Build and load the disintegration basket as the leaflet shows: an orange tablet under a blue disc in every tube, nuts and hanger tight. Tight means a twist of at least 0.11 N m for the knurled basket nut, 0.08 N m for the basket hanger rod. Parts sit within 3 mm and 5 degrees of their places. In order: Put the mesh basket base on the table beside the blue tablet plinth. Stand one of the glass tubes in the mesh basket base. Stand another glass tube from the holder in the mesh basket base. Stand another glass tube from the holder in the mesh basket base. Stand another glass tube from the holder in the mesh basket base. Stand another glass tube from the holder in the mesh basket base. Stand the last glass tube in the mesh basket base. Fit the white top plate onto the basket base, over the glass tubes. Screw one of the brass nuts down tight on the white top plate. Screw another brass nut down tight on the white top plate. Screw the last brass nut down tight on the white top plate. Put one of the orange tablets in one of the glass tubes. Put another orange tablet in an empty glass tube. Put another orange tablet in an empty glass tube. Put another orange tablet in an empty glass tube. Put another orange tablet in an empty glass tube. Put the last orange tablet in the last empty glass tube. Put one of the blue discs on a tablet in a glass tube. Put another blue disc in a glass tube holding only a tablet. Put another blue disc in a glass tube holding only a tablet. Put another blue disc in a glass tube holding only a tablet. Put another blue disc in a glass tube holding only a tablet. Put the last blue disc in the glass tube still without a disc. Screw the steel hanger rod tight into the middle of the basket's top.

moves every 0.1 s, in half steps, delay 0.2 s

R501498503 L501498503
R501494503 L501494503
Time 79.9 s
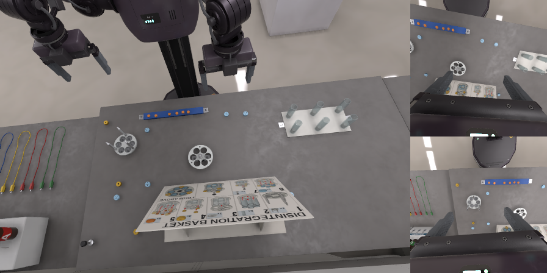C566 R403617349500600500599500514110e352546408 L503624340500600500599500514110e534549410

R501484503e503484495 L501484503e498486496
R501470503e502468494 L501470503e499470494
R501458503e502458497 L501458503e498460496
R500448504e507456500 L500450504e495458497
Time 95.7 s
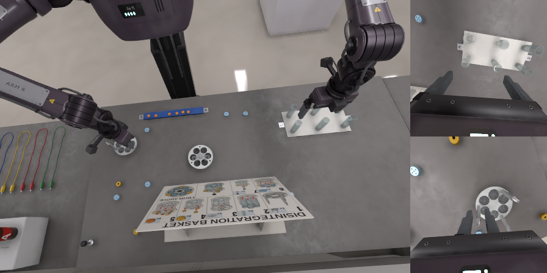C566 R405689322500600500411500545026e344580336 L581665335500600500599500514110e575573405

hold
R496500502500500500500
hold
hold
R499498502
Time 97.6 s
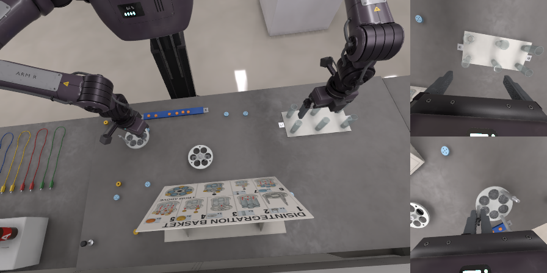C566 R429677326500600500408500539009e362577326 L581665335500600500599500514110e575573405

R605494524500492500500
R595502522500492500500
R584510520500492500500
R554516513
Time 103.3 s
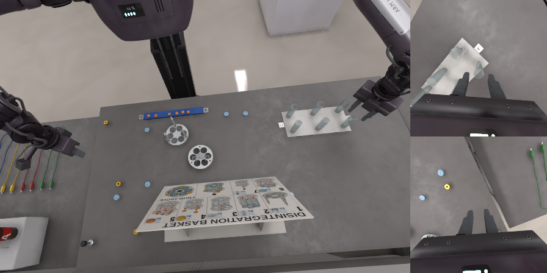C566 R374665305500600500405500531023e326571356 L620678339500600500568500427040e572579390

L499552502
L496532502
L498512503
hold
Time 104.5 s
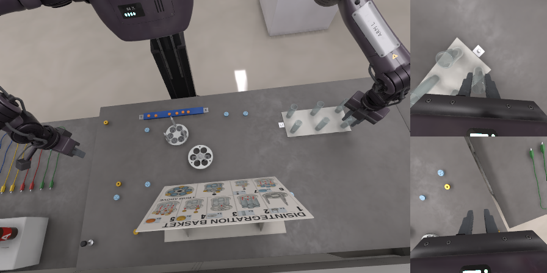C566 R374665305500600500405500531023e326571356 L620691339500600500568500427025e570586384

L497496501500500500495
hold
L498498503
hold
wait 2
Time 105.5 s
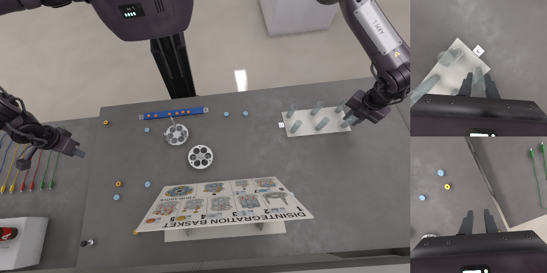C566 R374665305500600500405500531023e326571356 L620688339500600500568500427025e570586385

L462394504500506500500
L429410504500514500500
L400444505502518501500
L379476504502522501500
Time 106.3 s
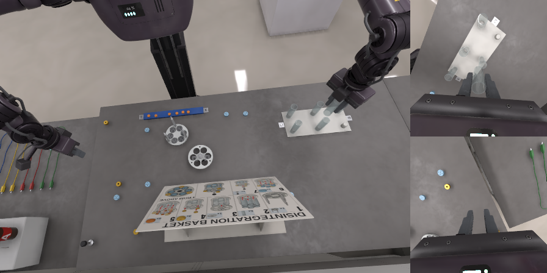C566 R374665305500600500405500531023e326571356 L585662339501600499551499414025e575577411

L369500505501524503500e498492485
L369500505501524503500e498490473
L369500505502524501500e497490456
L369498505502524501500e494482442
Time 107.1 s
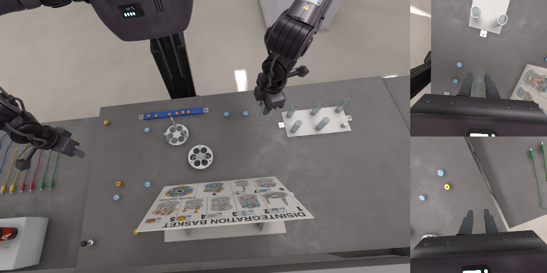C566 R373665305500600500405500531023e326571356 L529662341501600500517500401025e573572395

R499500502 L371498506501524503500e449480390
L374498505500524500500e437486387
L374498505500522500500e424490388
L374498505501522503500e407476396
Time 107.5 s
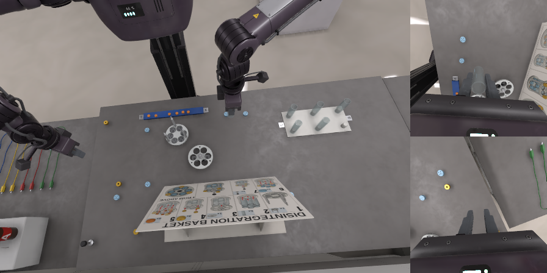C566 R373665305500600500405500531023e326571356 L504662341501600500501500400025e566569377

L374498505501524503500e390474404
L376498504500524500500e387490417
L383498506500522500500e389504432
L394498506499520502500e396502451
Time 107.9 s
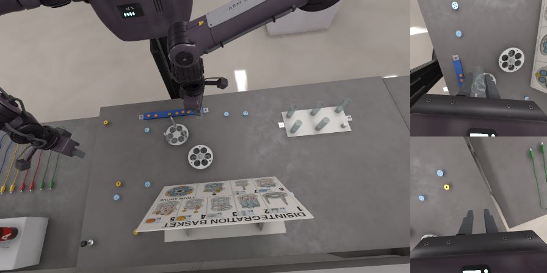C566 R373666305500600500405500531023e326571356 L472662342501600500480500402025e539564349

L421498505499514502500e419488470
L453498503499510502500e449478487
L482498503e476482497
hold
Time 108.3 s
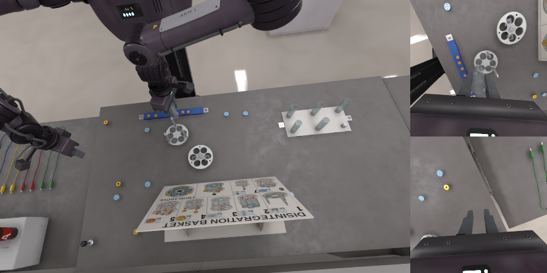C566 R373666305500600500405500531023e326571356 L453662342501600500469500405025e520562341

hold
L502498501
L501502503
L502516504
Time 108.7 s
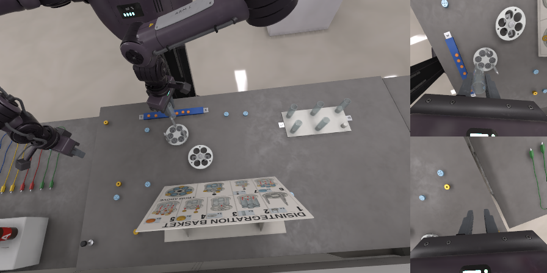C566 R373665305500600500405500531023e326571356 L453662342500600500469500405025e519561341

L507534504
L508566503
L503592502
L503594502
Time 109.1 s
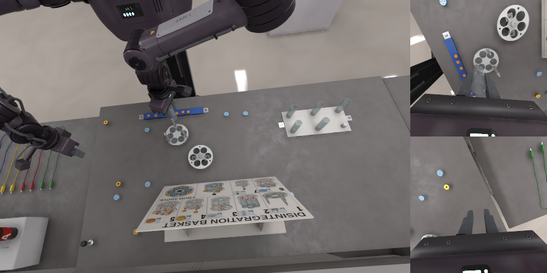C566 R373666305500600500405500531023e326571356 L454668343500600500469500405025e519563341

L502580501e481550493
L501552503e485530493
L502528504e495514497
L502518504
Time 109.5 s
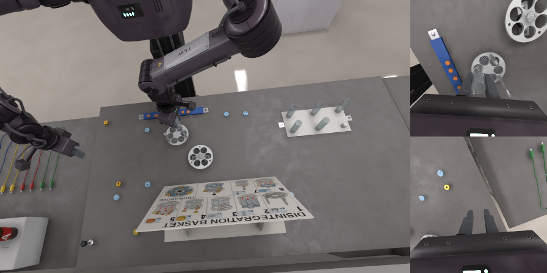C566 R373666305500600500405500531023e326571356 L454688343501600500469500405025e515577338

L502514504
L502506501
hold
hold
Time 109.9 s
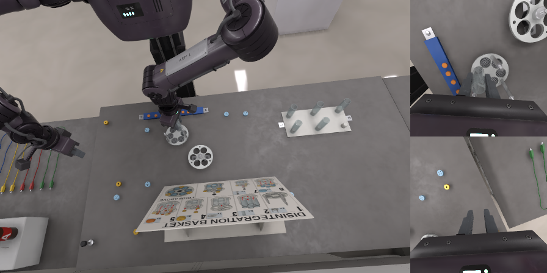C566 R373665305500600500405500531023e326570356 L454691343500600500469500405025e514579338

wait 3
L505500503
hold
L506502502
hold
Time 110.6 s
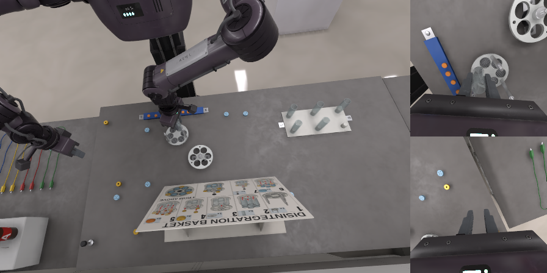C566 R373666305500600500405500531023e326570356 L454691343500600500469500405025e515579338

hold
L503502502500500500510
L503502502500500500506
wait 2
L502494501
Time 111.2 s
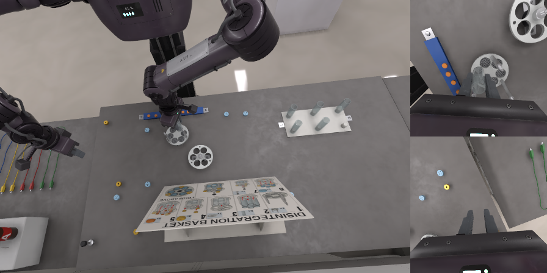C566 R373666305500600500405500531023e326570356 L455691343500600500469500405034e515579338

L501478503
L501454503
L503420502
L521408504500502500500
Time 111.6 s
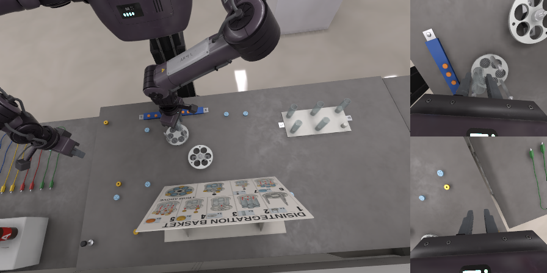C566 R373666305500600500405500531023e326570356 L454688343500600500468500405031e516576338

L564434507501510498500e569444525
L604468511501518498509e593458540
L625490513500520500500e607474556
L629502513502520501500e613484569
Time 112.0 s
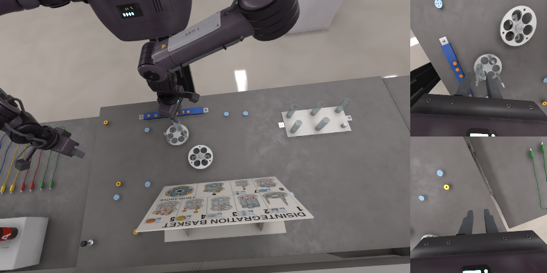C566 R373666305500600500405500531023e326570356 L464673343500600500463500407031e531565344

L625504513500520500500e619514585
L625504513500520500500e618542606
Re504496493 L626506514501520498500e609548623
L629504513499522497500
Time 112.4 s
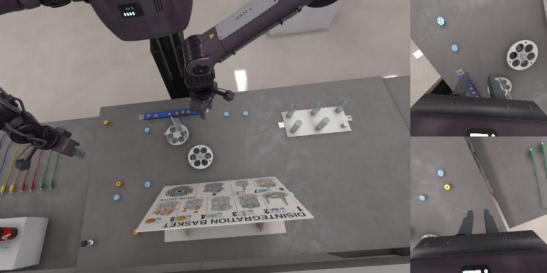C566 R373665305500600500405500531023e326570356 L488672345500600500451500413040e551564358

L628504515498522499500e564528631
L626504514500520500500
L626504514501520498500
L626504511499522497500
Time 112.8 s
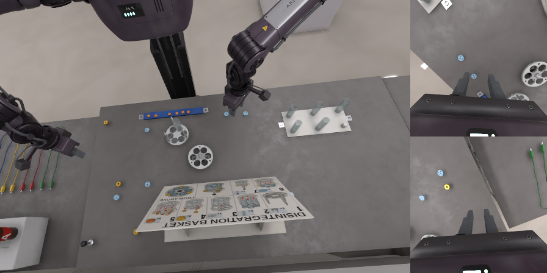C566 R373666305500600500405500531023e326570356 L520674348500600500436500423040e573574394

L626506511498522499500
L623504512500520500500
L617502513501520498500
L604502511499518497500
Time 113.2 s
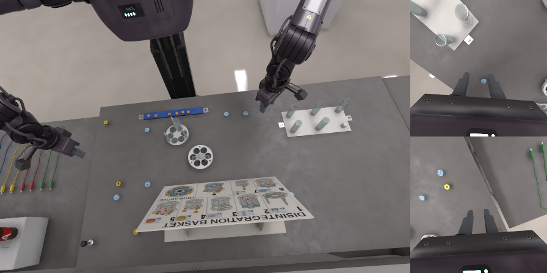C566 R373665305500600500405500531023e326570356 L549675351500600500425500434040e575579415

L573502508500512500500
L542500505500508500500
L518498502
hold
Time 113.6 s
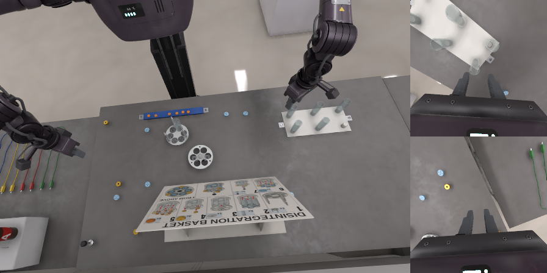C566 R374665305500600500405500531023e326570356 L569676353499600500418500443040e575580421

hold
hold
hold
hold
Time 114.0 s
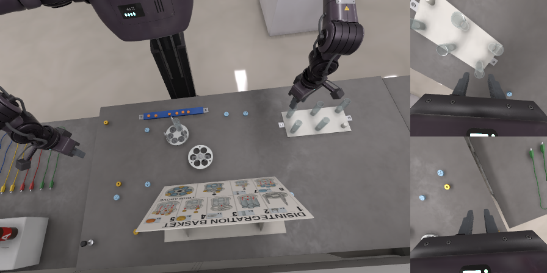C566 R373665305500600500405500531023e326570356 L570676352500600500417500444040e575580421

L497498501
L496498500
hold
hold
L497512505
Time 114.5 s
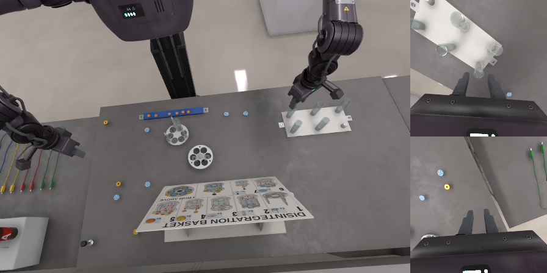C566 R373665305500600500405500531023e326570356 L569676352500600500417500444040e575580421

L496528507
L498548506
L500562504
L499554502
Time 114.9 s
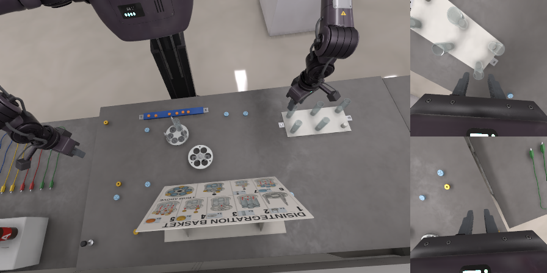C566 R373665305500600500405500531023e326570356 L569682353500600500417500444040e575580419

L499534502
L499514502
hold
hold
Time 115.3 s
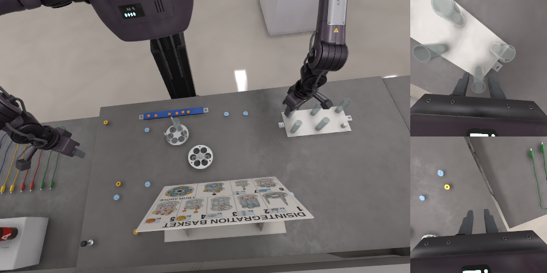C566 R374665305500600500405500531023e326570356 L569691353500600501417500444040e575580414

L499498502498500499481
hold
hold
hold
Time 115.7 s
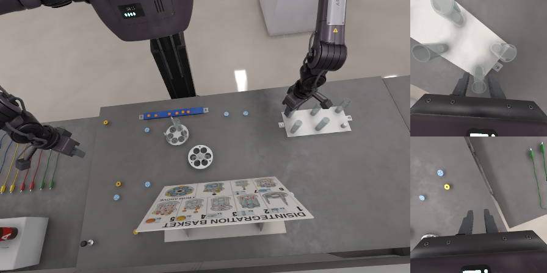C566 R373665305500600500405500531023e326570356 L569691353500600500417500444040e575580415

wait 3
L499498502500500500494
hold
hold
L499480502
L499458502
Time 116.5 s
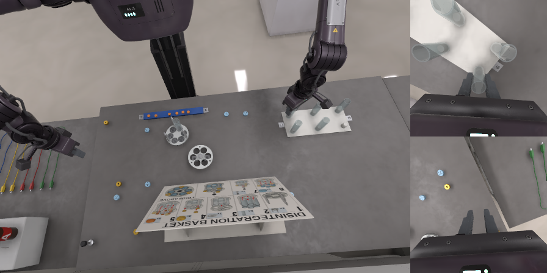C566 R373665305500600500405500531023e326570356 L569691353500600500417500444025e575580415

L496426502
L490400501
L462398497
L430412491503504499500
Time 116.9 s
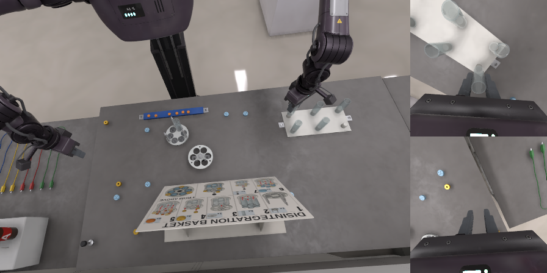C566 R374665305500600500405500531023e326570356 L569682353500600499417500444025e575580420

L402444487503506499500
L380476483502506501500
L370494484502506501500
L372498485500506500500
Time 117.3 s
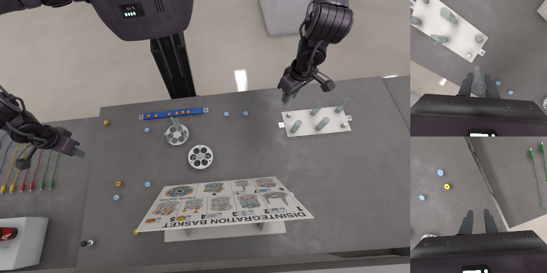C566 R373665305500600500405500531023e326570356 L552663350501600500416501446025e575578415

L374498486499506502500e488478395
L372496485501506503500e474474377
L373496483501506503500e459468370
L372498485499506502500e442468368
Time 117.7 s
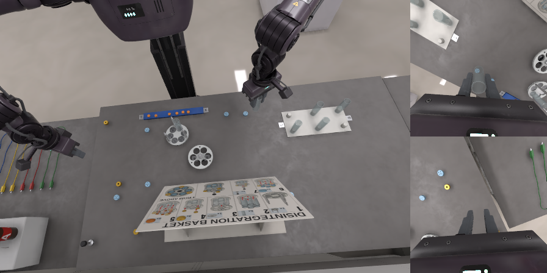C566 R373665305500600500405500531023e326569355 L524663346501600500413501450025e573573391

L373498483500506500500e423464368
L375496485500506500500e407472377
L376496486499506502500e403488396
L375498485499506502500e395484408
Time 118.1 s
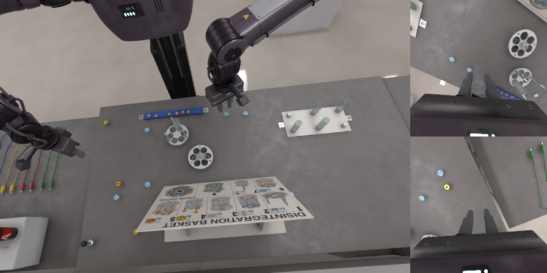C566 R373665305500600500405500531023e326570356 L498662343501600500411501454025e561568369

L381498486499506502500e386478423
L393498486499506502500e394486442
L421498490e428502464
L454498497500502500500
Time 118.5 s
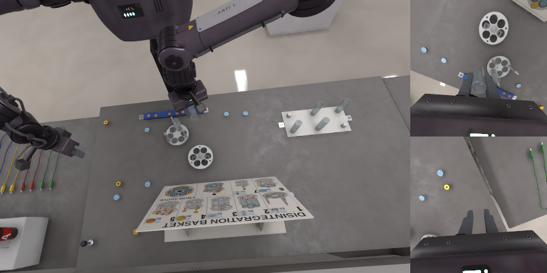C566 R373666305500600500405500531023e326570356 L468662339501600500409501458025e531563345

L481498500
hold
hold
hold
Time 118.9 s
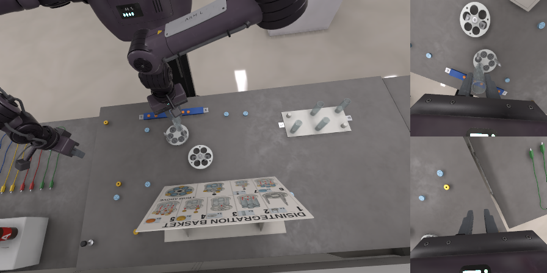C566 R373666305500600500405500531023e326570356 L458662337501600500409501460025e525564342

hold
hold
L503498502
L505500503
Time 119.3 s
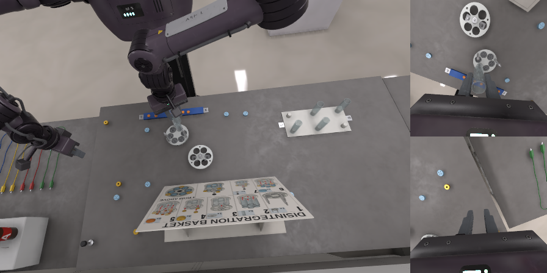C566 R373666305500600500405500531023e326570356 L458662337501600500409501460025e525564342

L505500503
hold
hold
L502514504499496502500
